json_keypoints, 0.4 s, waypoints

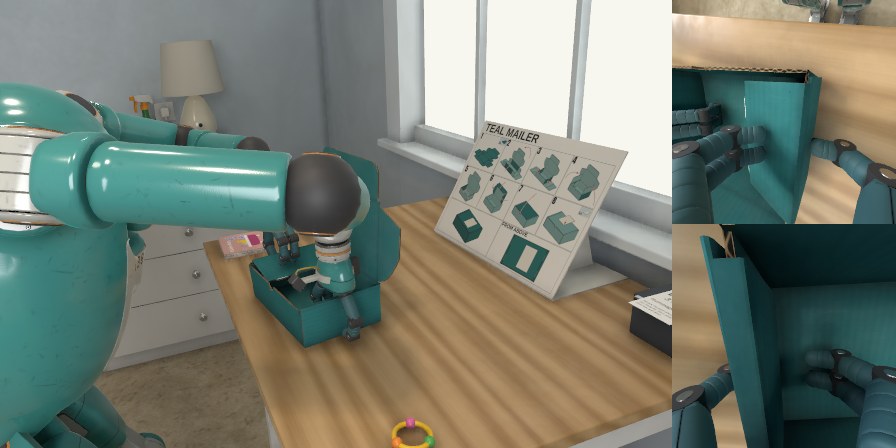R 457 -111 2, 1 1 -100, -14 99 1, 40, tips 0 -29 130, 12 28 130, -12 28 131. L 416 86 62, 9 -37 -92, -13 91 -38, 41, tips 0 34 130, 12 -25 130, -12 -25 131. Base. Camera 179 -933 524, 31 89 -34, 93 -35 -7
{"right": {"points": [456.3, -112.0, 122.2, 461.3, -140.1, 1.9, 452.7, -81.1, 2.5], "thumb": [0.0, -28.6, 129.5], "index": [11.5, 28.0, 130.4], "middle": [-11.5, 28.1, 130.5]}, "left": {"points": [405.6, 131.3, 172.5, 411.9, 114.4, 50.0, 419.9, 58.3, 73.5], "thumb": [0.0, 33.6, 130.2], "index": [11.5, -25.0, 130.4], "middle": [-11.5, -24.8, 130.9]}, "base": [0.0, 0.0, 0.000]}

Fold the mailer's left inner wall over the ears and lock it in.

{"right": {"points": [455.3, -111.2, 113.2, 460.8, -144.5, -6.6, 451.3, -79.1, -7.0], "thumb": [0.0, -28.7, 129.5], "index": [11.5, 35.5, 135.4], "middle": [-11.5, 33.3, 134.4]}, "left": {"points": [400.1, 101.8, 157.2, 413.9, 115.2, 36.0, 420.9, 64.2, 42.2], "thumb": [0.0, 27.0, 128.6], "index": [11.5, -22.7, 130.2], "middle": [-11.5, -21.5, 130.2]}, "base": [-0.1, 0.0, 0.000]}
